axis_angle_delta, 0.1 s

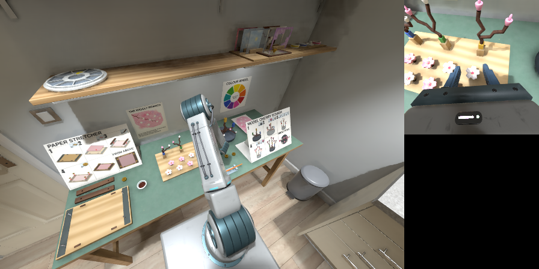R 578 -136 77, 70 26 -66, 35 -94 -1, 52. Camera -1 117 811, 66 -29 -69, -41 -91 0

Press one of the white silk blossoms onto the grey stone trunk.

position: 0.4 0.2 -1.4
